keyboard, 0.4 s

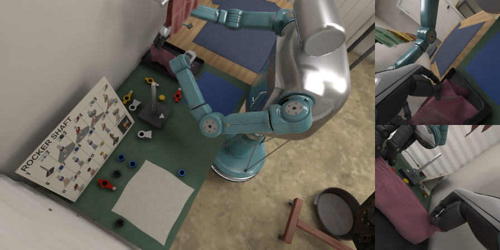R -48 898 867, -37 89 -25, -43 -41 -81, 0, tips 16 37 124, 21 51 126, 3 45 125. L 99 905 769, -8 95 30, -46 23 -86, 0, tips 16 -58 120, 21 -70 125, 5 -39 121. Base. Camera 1012, 10 90 43, 99 -11 0

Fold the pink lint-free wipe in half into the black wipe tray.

R> a15 r22 s28 k6 j3 L> a15 r23 s28 k1 j1
